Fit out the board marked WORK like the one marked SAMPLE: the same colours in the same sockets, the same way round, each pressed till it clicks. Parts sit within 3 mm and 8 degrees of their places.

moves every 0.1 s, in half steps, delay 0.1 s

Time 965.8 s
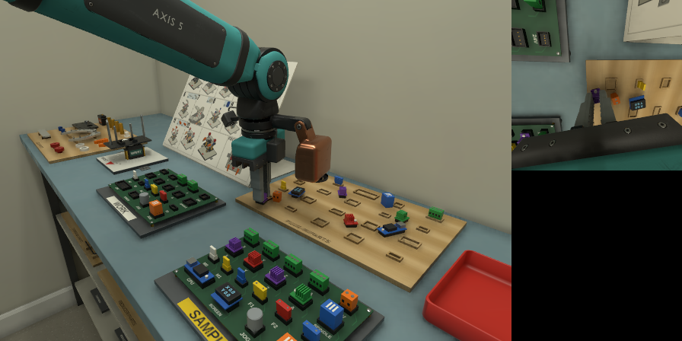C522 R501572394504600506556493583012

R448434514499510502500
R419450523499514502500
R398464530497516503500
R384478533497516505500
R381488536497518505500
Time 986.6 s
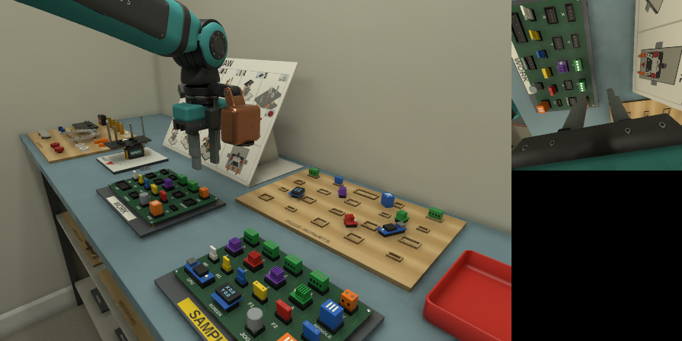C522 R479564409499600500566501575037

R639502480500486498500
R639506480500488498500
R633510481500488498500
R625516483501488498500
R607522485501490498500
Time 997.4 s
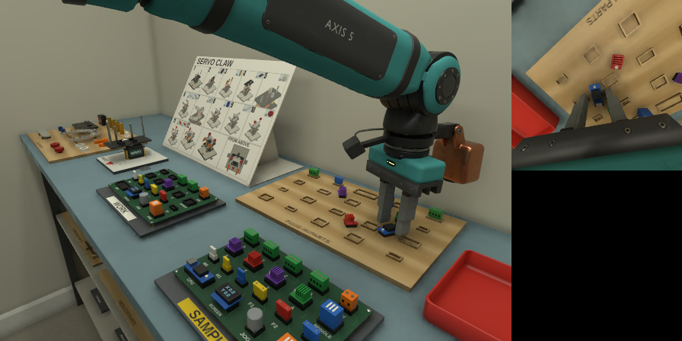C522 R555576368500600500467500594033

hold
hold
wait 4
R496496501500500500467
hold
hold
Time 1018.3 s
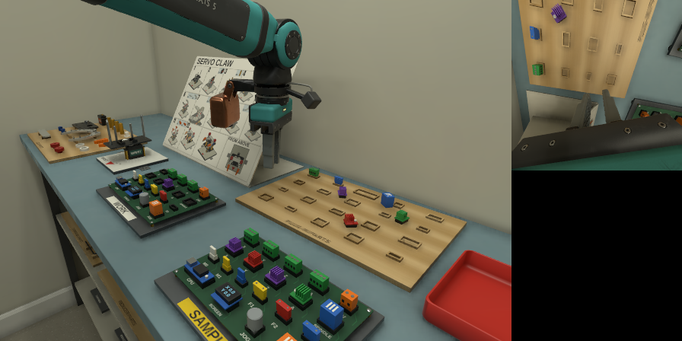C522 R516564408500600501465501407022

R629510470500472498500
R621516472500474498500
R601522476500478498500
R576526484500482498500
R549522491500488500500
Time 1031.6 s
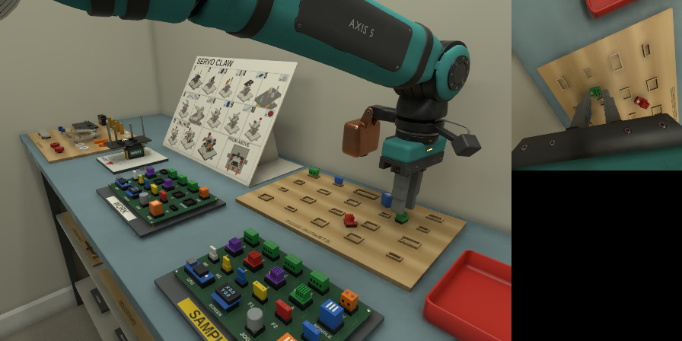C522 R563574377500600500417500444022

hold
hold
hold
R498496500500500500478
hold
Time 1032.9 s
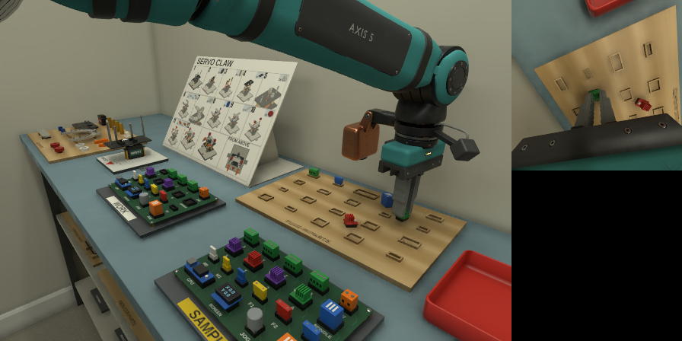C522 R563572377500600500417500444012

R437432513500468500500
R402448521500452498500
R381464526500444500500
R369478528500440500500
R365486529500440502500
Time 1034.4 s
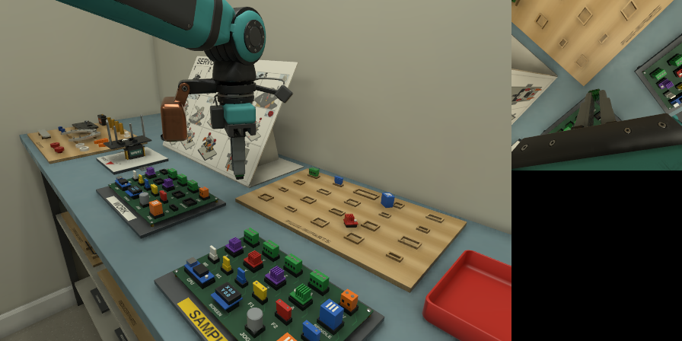C522 R482561395501600500534500406012

R373512527500442502500
R385518525500446502500
R408522519500456502500
R431522514500468502500
R461516507500482502500
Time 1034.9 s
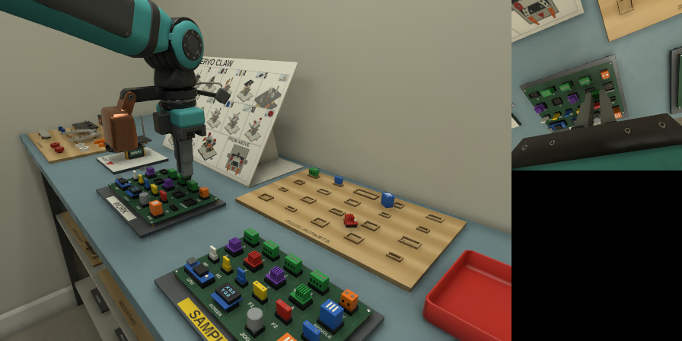C522 R461565399500600500562500422012

R482506504
R496500501500498500500
hold
R500498498
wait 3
R501498498
hold
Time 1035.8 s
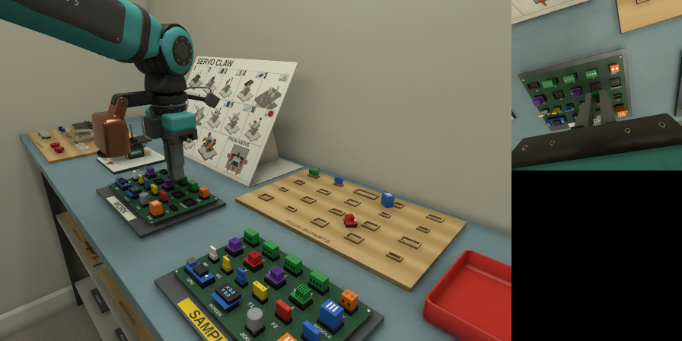C522 R459566400500600500565500424012

hold
hold
R500514498
R500528498
R500534498
R499530496
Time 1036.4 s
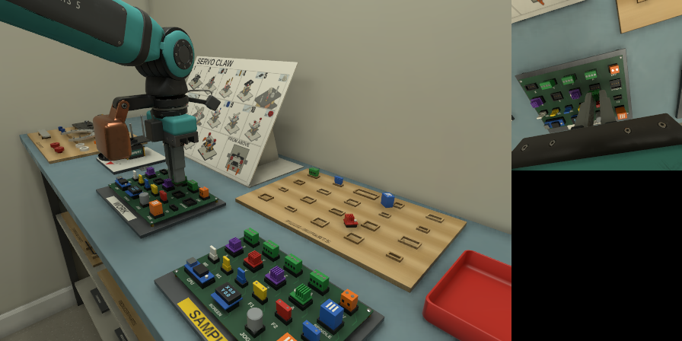C522 R460570400500600500565500424012

R500524498
R500524498
R500524498
R500526498
R500526498
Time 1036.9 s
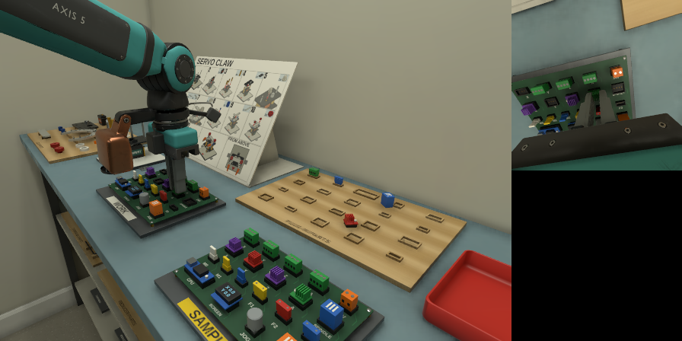C522 R459573400500600500565500424012

R500524498
R500508498
R500494498
R500492498
hold
hold
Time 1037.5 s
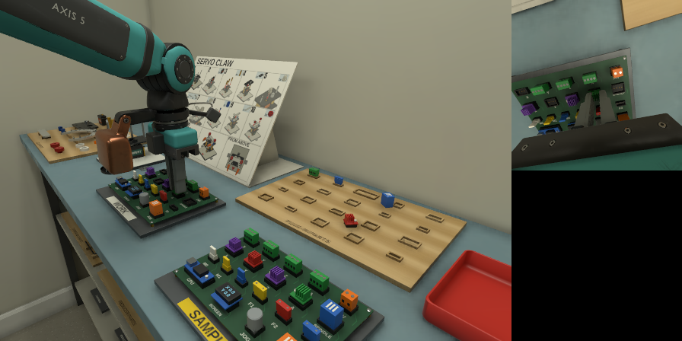C522 R459573400500600500565500424012

R500490498500500500510
R500490498500500500506
hold
R500498498
hold
hold
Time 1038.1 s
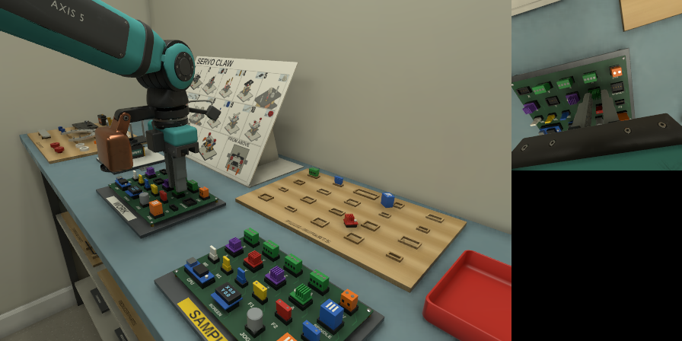C522 R460573400500600500565500424018

R500496498
R500484498
R504472499500502500500
R531462501502516501500
R562462502507532504500
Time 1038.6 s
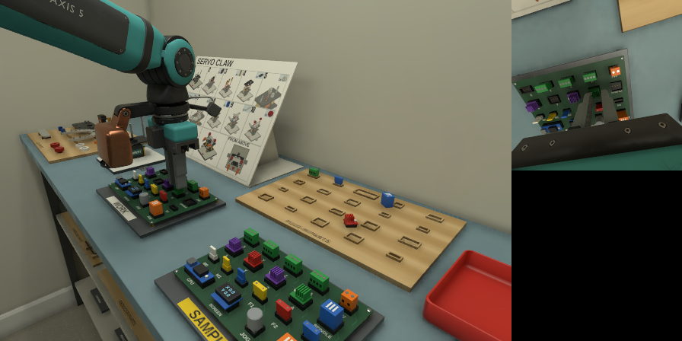C522 R461569400500600500563500422018

R597468502510548506500
R616476498510556508500
R626486493509560510500
R627490491509562510500
R627494491509562510500
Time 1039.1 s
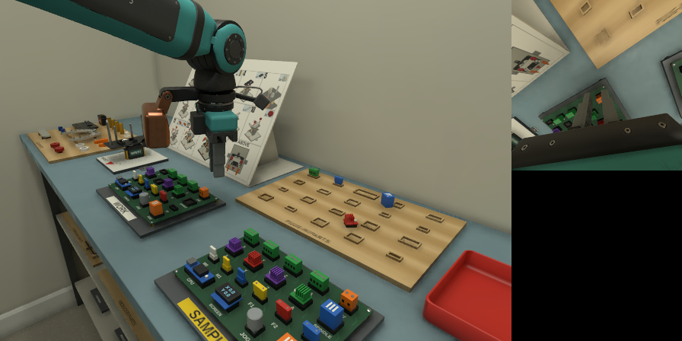C522 R485564400495600508527509404018

R628496493507560511500
R629498499507560513500
R628498505505560513500
R626498514506560515500
R624500522506560515500
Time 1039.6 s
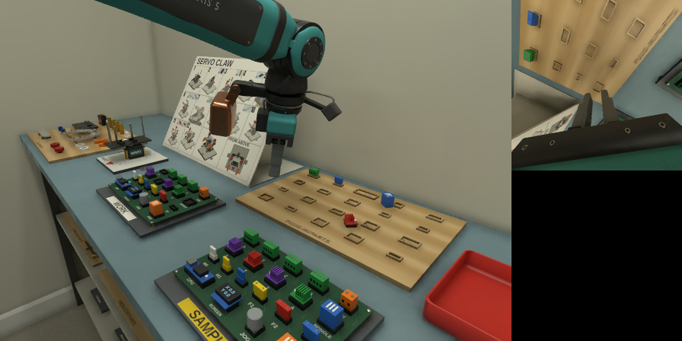C522 R513564400489598516480514403018

R622504537504560518500
R614508549504558518500
R602514560504554518500
R587516564504550516500
R565518559503542514500
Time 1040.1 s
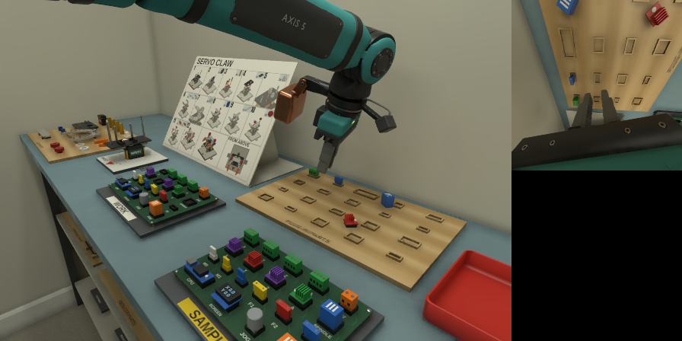C522 R538567411484596524439510421018

R544518547500532510500
R523512528501518506500
R507504513
hold
hold
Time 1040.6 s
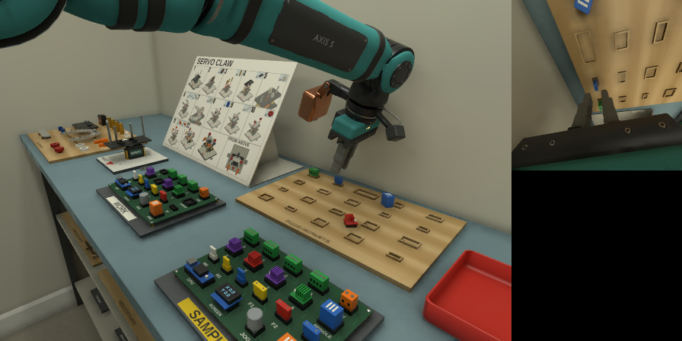C522 R544569417483595527428507431018

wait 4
R496496501
hold
hold
hold
R498516500500502500500
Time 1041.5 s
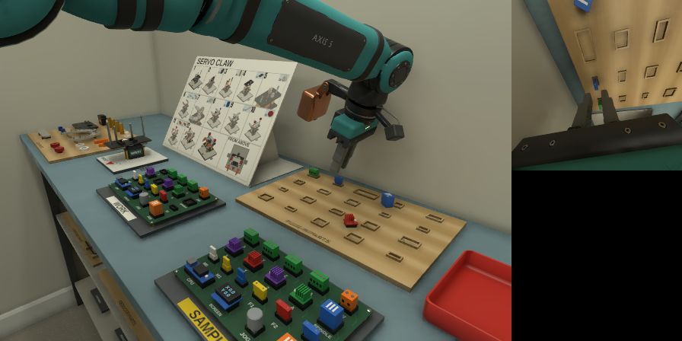C522 R544569418483595527428507431018

R498532500
R498538500
R496530501
R496514499
hold
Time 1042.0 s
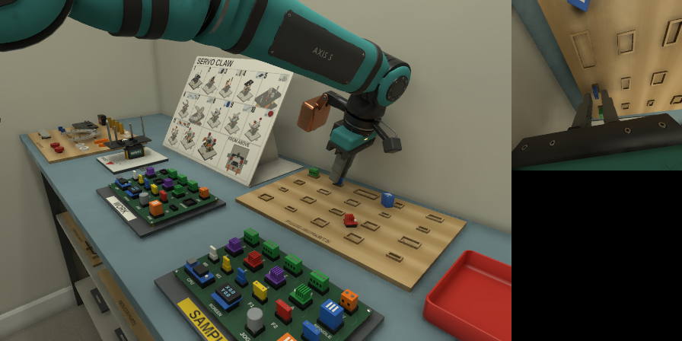C522 R544576418483595527427507432018

R498498499
hold
hold
R498498500500500500482
hold
hold
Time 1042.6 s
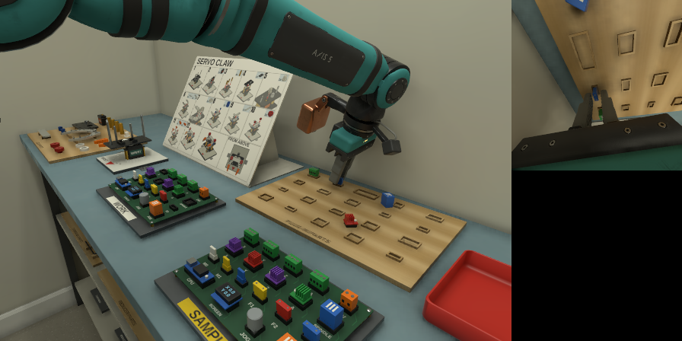C522 R544576418483595527427507432006

hold
R498496499
hold
R498480499
R498454500
R485434489
R464432469
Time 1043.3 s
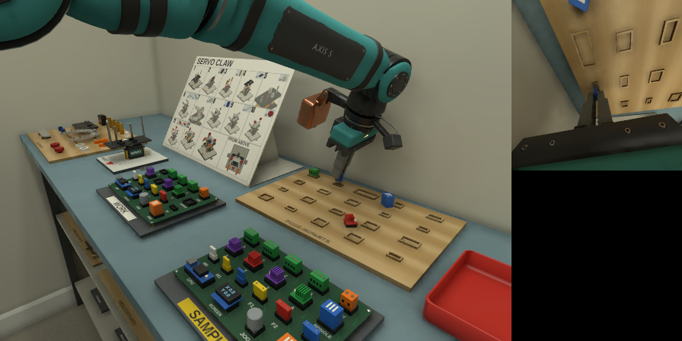C522 R544570417483595527427507432006

R434444447498502500500
R412458432
R395472430497502503500
R384482434
R378490444497502503500
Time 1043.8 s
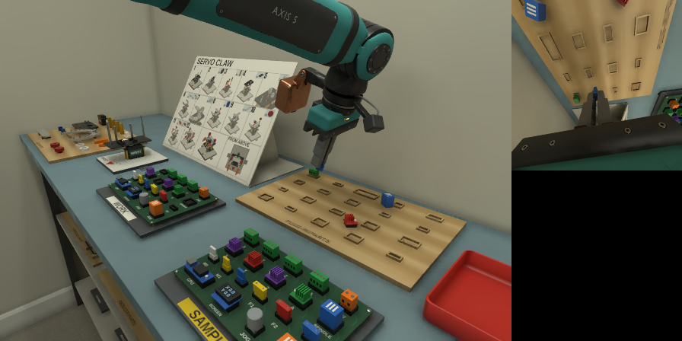C522 R526562404483595526426506432006

R374494451497502503500
R371496458
R371496464497502503500
R368498469
R369498473499502504500
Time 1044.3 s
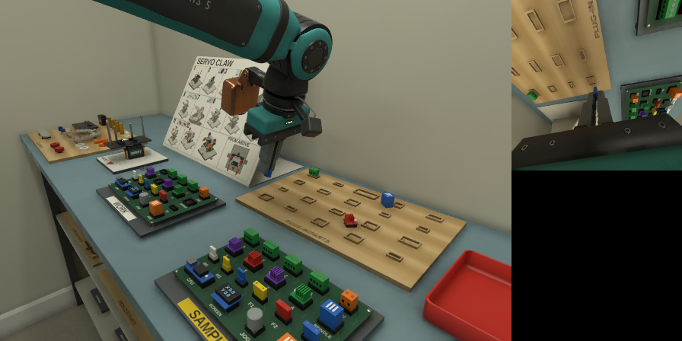C522 R498562395482595525425503434006

R367500475499502504500
R367502477
R372506478499502502500
R380512479499500502500
R398516478499500502500
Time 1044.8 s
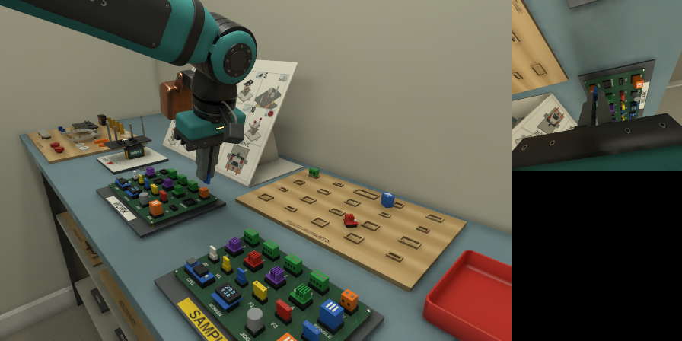C522 R467564390481595524424501435006

R422520483
R448516487
hold
R491502496
hold
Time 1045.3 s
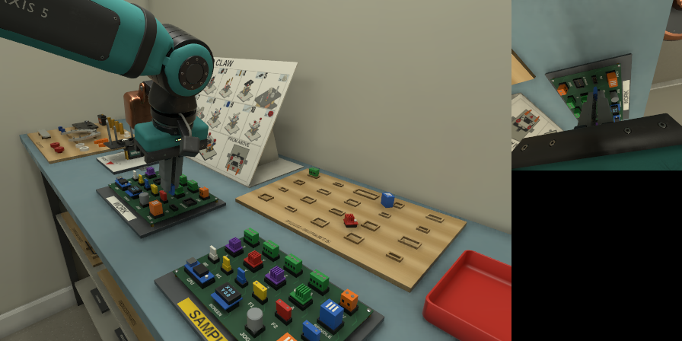C522 R459566388480595523424500434006

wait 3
R500498498
hold
hold
R501514498501502498500
R501528498503502495500
R501536498
R500530498
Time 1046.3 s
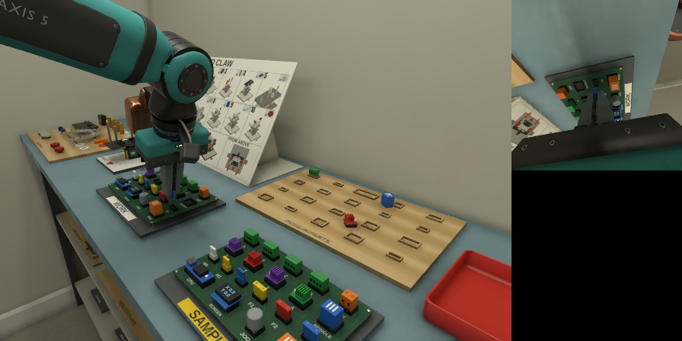C522 R459570388482595525424502435006

R500526500502500500500
R498524500
R496522501
R497524503
R499524502
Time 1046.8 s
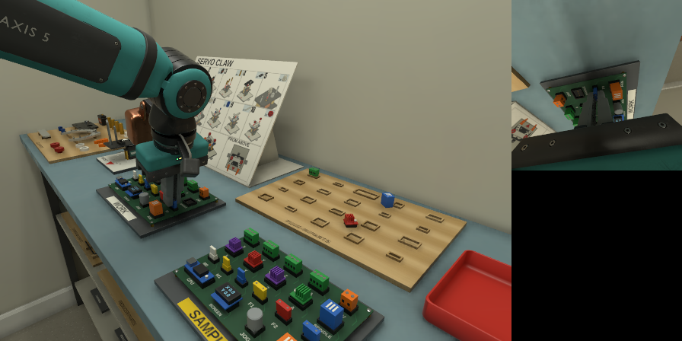C522 R459574388482595526424503435006

R499522502
R500508500
R500494498
R501492498
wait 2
R500492498500502498519
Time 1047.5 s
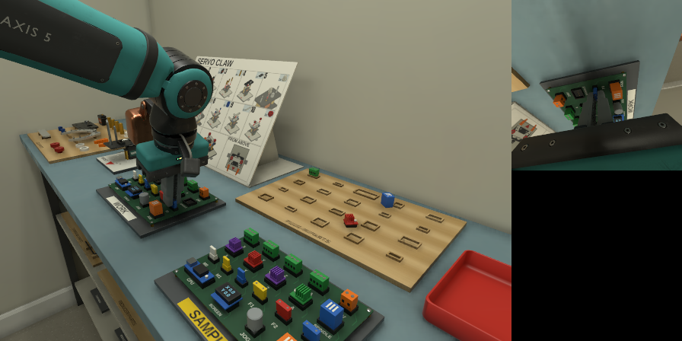C522 R459574388482595525424503435006

hold
R500492498
R500496498500500500500
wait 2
R500494500
R498480500
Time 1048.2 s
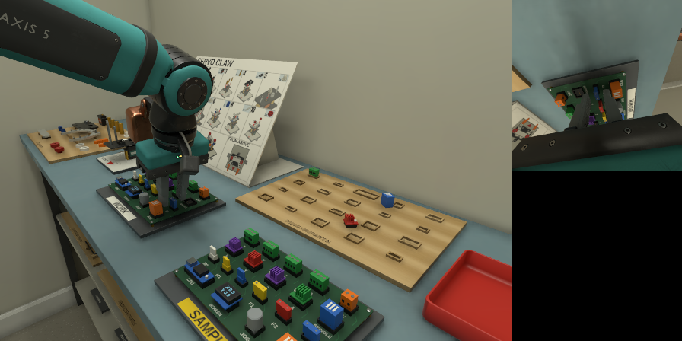C522 R459573388482595525424503436025

R502466500
R531458499504504501500
R566458501508510500500
R600468506511516502500
R619478507513518501500
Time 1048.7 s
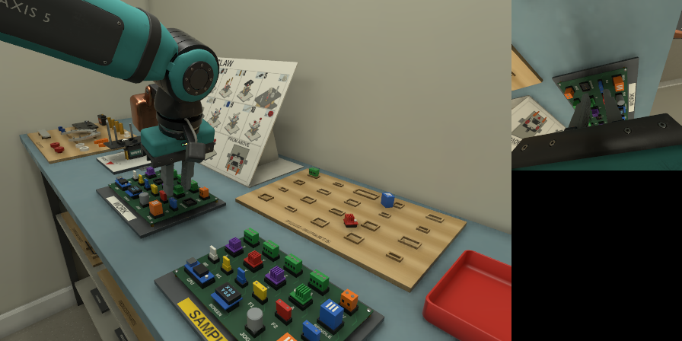C522 R466566388483594529421504438025

R628486505515520501500
R630490505515520501500
R630492505515522501500
R631496507515522501500
R633496506515522503500
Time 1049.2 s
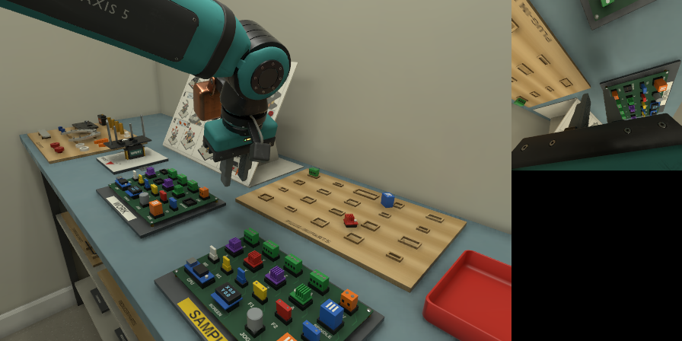C522 R494563390486590541413508452025

R632498504515520503500
R630496505515520503500
R630496505515520503500
R631496507515520505500
R631498507515520505500
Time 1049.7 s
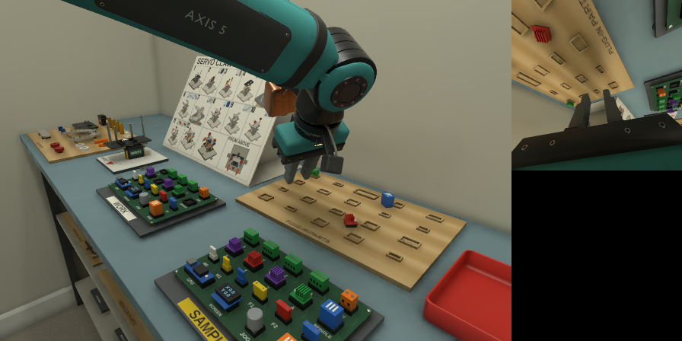C522 R523563391490585552406510467025

R631500507515520505500
R628504505515520505500
R620510505515518505500
R610518505515516505500
R585522505513512503500
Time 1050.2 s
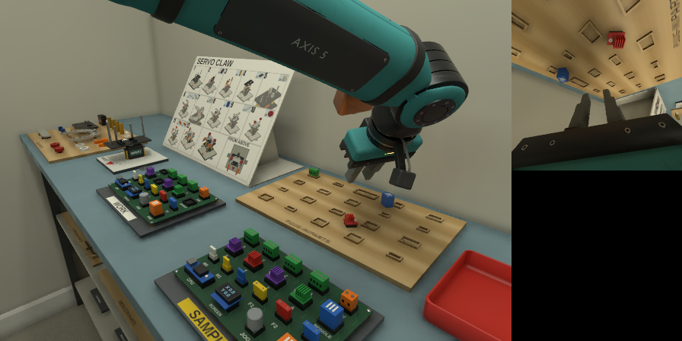C522 R552564393494578563402508481025

R562522502509510502500
R533514501
hold
R502498500502502500500
R498496500
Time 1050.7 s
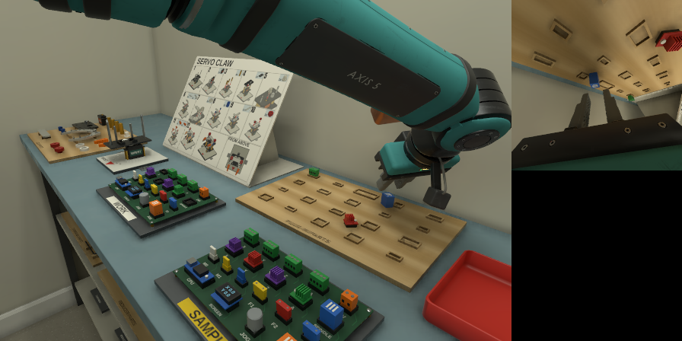C522 R563568393497574567401507487025

hold
R498500500
R498514499
R498530499
R498534499
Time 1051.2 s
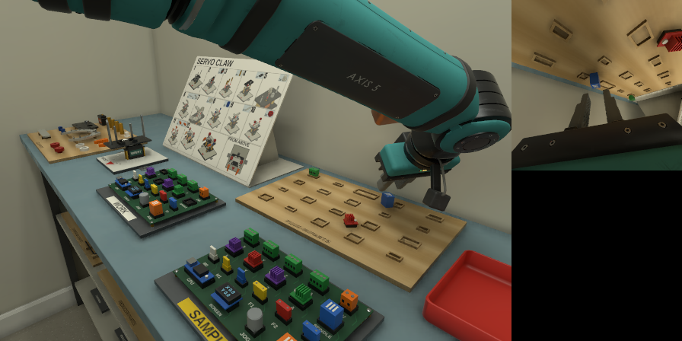C522 R563570393497574567401507488025

R498526500
R496514499
hold
hold
hold
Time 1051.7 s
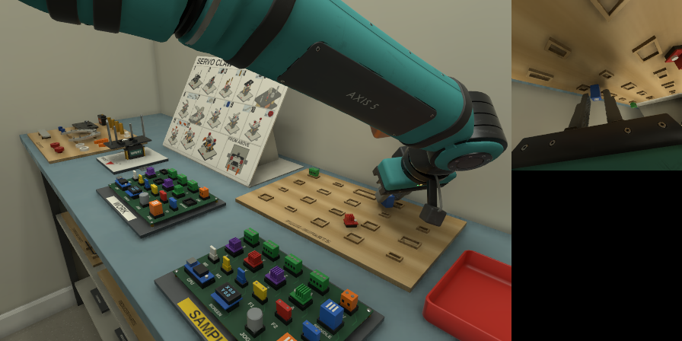C522 R563575393497574567401507488025

hold
hold
R498496500
hold
hold
R498496500500500500475
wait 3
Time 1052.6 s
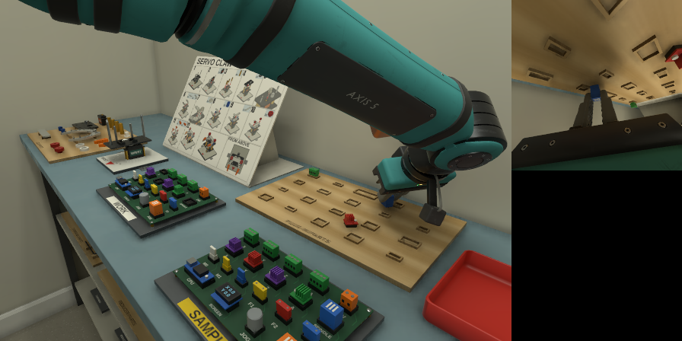C522 R563575393497574567401507488015

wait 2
R498480499
R498454499
R479432499500496500500
R449428500498490500500
R414440501496484501500
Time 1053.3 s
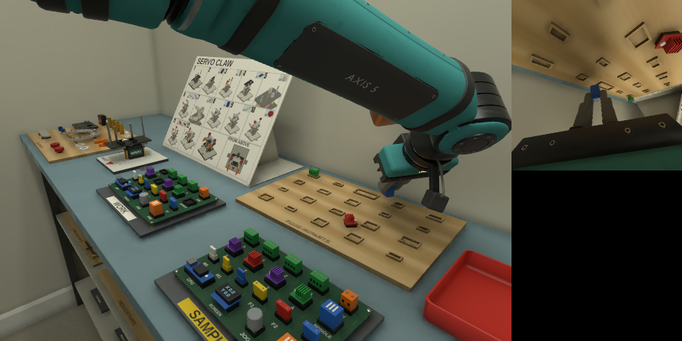C522 R560566393495574567401507486015

R385458500494480501500
R367472500496476501500
R358482500497476503500
R356490500497476503500
R356496500497476505500
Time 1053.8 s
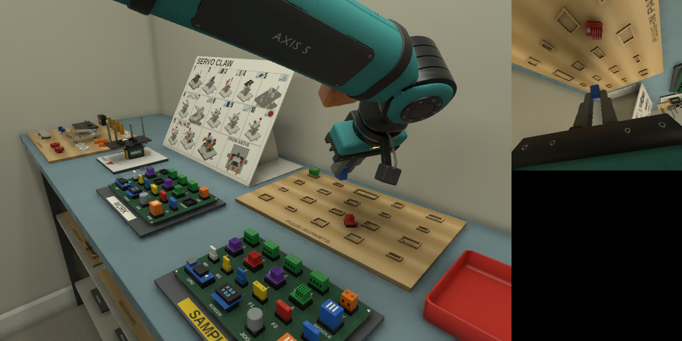C522 R532560393484576563405505470015

R356498499497474503500
R356498499497474505500
R356496499499474504500
R356498500499476504500
R356500500501476504500
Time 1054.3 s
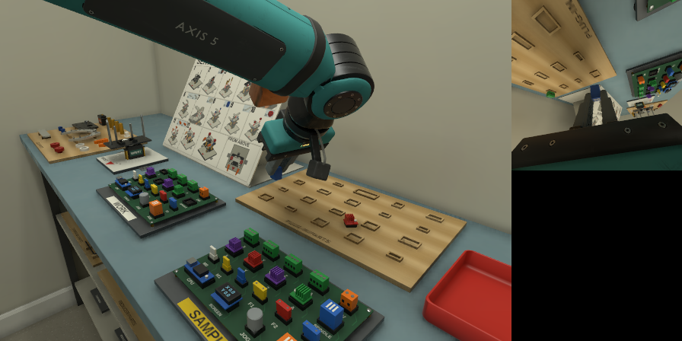C522 R501560393471577557412503453015

R356502500501476506500
R362508499501476506500
R370514499501478506500
R389520499501480506500
R414524499501484504500
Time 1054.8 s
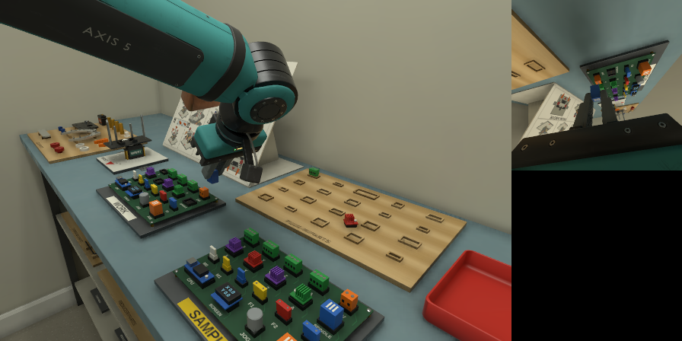C522 R473562393460575552421501439015

R444520499501490504500
R471512499500494502500
hold
hold
hold
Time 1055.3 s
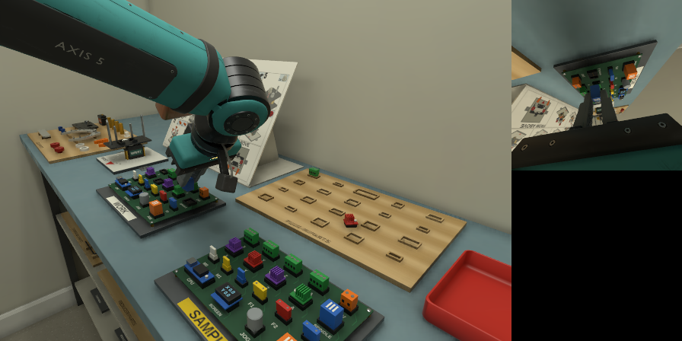C522 R466565393456575550424500435015

R498514500502502500500
R498528499
R498536499
R500530498
R498526500
R498522500
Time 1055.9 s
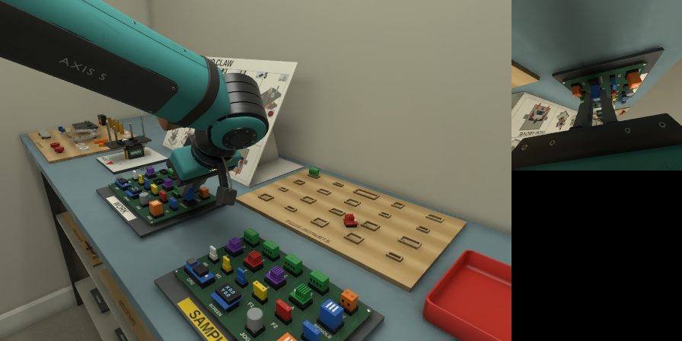C522 R466571393457574551424500435015

R497524503
R495530505498500499500
R494524508
R493520506
R497508503
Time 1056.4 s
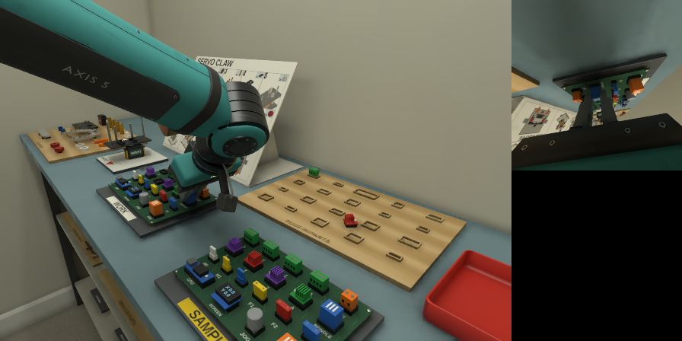C522 R466572393457574552424501435015

R498496500
R498494500
hold
R498494500
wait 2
R498494500500500498510
R498494500500500498507
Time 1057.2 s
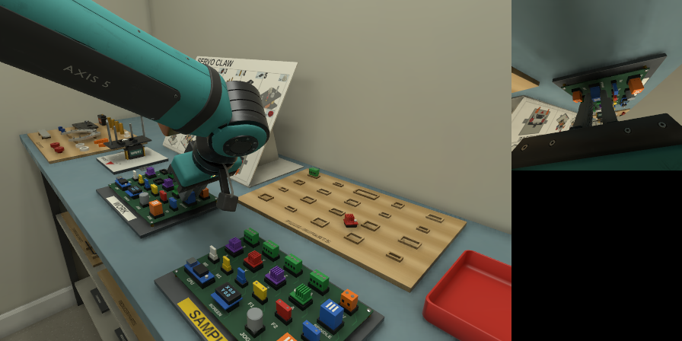C522 R466572393457574551424500435015

hold
hold
hold
hold
R500488498
R500472498500500502500
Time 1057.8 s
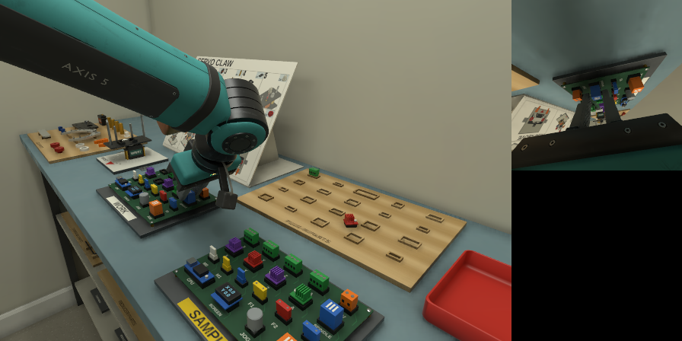C522 R466572393457574551424501435022

R515458505
R542454515
R576460526
R600472532500498500500
R611480538
